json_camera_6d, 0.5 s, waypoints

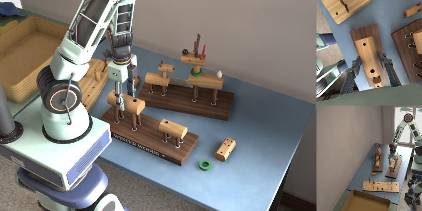R -119 -22 1583, 2 73 68, 50 -60 63, 57. Base. Camera 1208, -2 -73 -68
{"arm": {"position": [-0.119, -0.022, 1.583], "rotation": [-0.867, -0.324, 0.380, 0.498, -0.597, 0.628], "gripper": 0.057}, "base": [0.000, 0.000, 0.000]}

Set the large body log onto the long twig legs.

{"arm": {"position": [-0.119, -0.012, 1.592], "rotation": [-0.866, -0.325, 0.380, 0.500, -0.597, 0.627], "gripper": 0.047}, "base": [0.000, 0.000, 0.000]}
